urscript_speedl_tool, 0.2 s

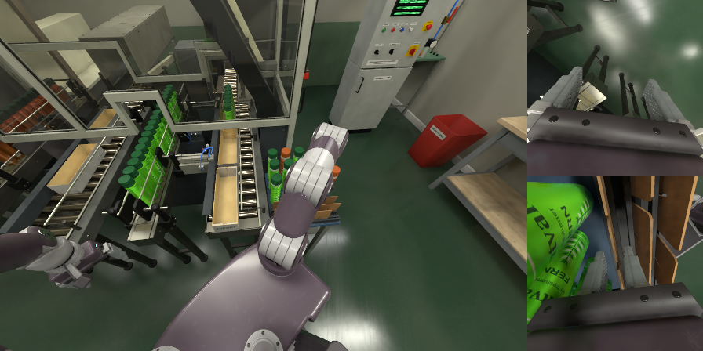R 222 808 470, -6 100 -1, 10 0 -99, 28. L -484 598 105, 0 100 0, -71 0 -71, 94. Base. Head -45 52. Camera 907, 0 79 62, 100 0 0

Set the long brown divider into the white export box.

speedl(in_tool([0.002, -0.002, 0.002, -0.01, 0.00, 0.04]), a=5) # right
rq_move(255) # right
speedl(in_tool([0.000, 0.000, 0.000, 0.00, 0.00, 0.00]), a=5) # left
rq_move(0) # left
set_base([0.000, 0.000, 0.00])
set_head([0.00, 0.00])
